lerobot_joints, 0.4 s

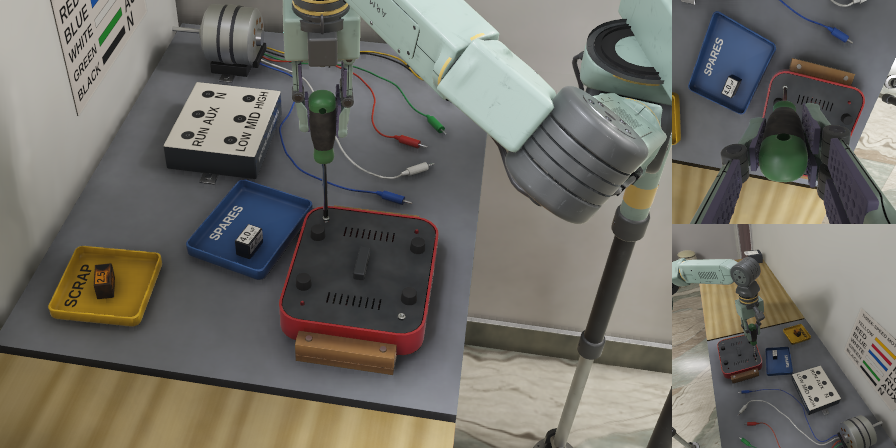R joints -64 116 63 112 55 102 33, 600 -15 225, 0 -1 -100, -100 4 0, 31. Torso joints 586. Base. Camera 659 885 886, -6 -73 -68, -100 8 0
{"j1.pos": -63.5, "j2.pos": 116.2, "j3.pos": 63.4, "j4.pos": 112.2, "j5.pos": 54.7, "j6.pos": 101.7, "j7.pos": 33.3, "grip.pos": 26, "t1.pos": 585.5, "forward.pos": 0.0, "left.pos": 0.0, "turn_left.pos": 0.0}

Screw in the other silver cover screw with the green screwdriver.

{"j1.pos": -64.4, "j2.pos": 116.3, "j3.pos": 62.9, "j4.pos": 113.2, "j5.pos": 54.5, "j6.pos": 101.2, "j7.pos": -17.6, "grip.pos": 1, "t1.pos": 585.9, "forward.pos": 0.0, "left.pos": -0.1, "turn_left.pos": 0.0}
